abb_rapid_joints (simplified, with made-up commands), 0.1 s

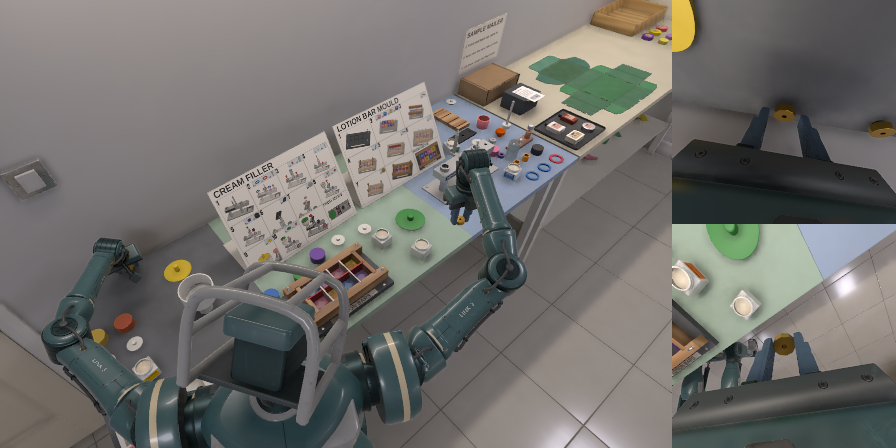R joints 113 67 -97 61 -89 106 -10, 463 -560 174, 0 0 -100, 6 -100 0, 28. L joints 95 45 -109 55 -94 55 -145, 667 452 26, 44 17 -88, -36 93 0, 41. Torso joints 251. Base. Camera -265 -69 1056, 67 -12 -73, -22 -97 -5
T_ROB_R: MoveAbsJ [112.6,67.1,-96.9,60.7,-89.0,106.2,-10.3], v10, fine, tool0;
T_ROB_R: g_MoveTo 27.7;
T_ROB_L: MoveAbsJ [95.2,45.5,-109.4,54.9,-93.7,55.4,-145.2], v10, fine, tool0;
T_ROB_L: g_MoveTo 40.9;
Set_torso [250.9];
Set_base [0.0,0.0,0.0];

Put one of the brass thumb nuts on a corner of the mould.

T_ROB_R: g_MoveTo 18.9;
T_ROB_L: MoveAbsJ [94.5,45.3,-109.4,54.6,-93.8,54.8,-145.1], v50, fine, tool0;
Set_base [0.0,-0.1,0.0];
